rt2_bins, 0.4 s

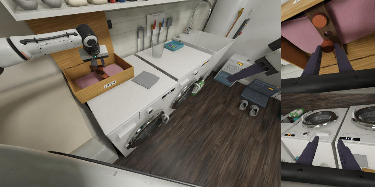R 493 -298 260, 50 0 -86, -50 82 -29, 52. L 632 380 130, 44 30 -85, -57 82 0, 35. Base. Camera 146 15 482, 64 12 -76, 18 -98 0

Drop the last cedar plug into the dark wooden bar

0 128 128 128 128 128 128 151 128 133 126 128 128 128 198 128 128 128
